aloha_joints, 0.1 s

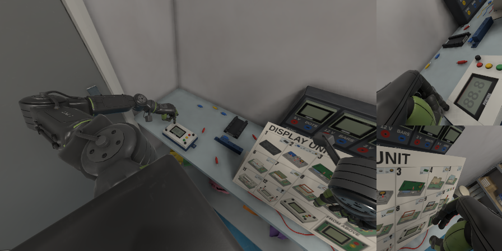R joints 109 24 -107 124 75 -100 138, 403 -101 202, 0 0 -100, 76 -65 0, 19, tips 15 30 124, 24 64 125, 6 64 125, -10 41 66, -22 39 59. L joints 100 118 -126 102 133 -27 -69, 304 522 60, 24 -8 -97, -93 27 -25, 0, tips 21 -44 81, 17 -49 125, 6 -44 74, -10 -40 66, -23 -39 59. Torso joints 430. Base. Head 53 49. Camera 67 65 597, 39 53 -75, 80 -60 0
[1.747, 2.056, -2.207, 1.787, 2.326, -0.464, -1.210, 0.00, 0.021, -0.044, 0.081, 0.017, -0.049, 0.125, 0.006, -0.044, 0.074, -0.010, -0.040, 0.066, -0.023, -0.039, 0.059, 1.908, 0.411, -1.873, 2.163, 1.310, -1.747, 2.417, 0.20, 0.015, 0.030, 0.124, 0.024, 0.064, 0.125, 0.006, 0.064, 0.125, -0.010, 0.041, 0.066, -0.022, 0.039, 0.059, 0.430, 0.000, 0.000, 0.000, 0.931, 0.849]

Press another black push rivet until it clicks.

[1.770, 2.059, -2.239, 1.773, 2.334, -0.465, -1.232, 0.00, 0.022, -0.044, 0.082, 0.017, -0.048, 0.125, 0.006, -0.043, 0.075, -0.010, -0.040, 0.067, -0.023, -0.039, 0.060, 1.908, 0.408, -1.873, 2.159, 1.311, -1.748, 2.417, 0.19, 0.015, 0.030, 0.124, 0.024, 0.064, 0.126, 0.006, 0.064, 0.125, -0.010, 0.040, 0.066, -0.021, 0.039, 0.059, 0.430, 0.000, 0.000, 0.000, 0.929, 0.848]
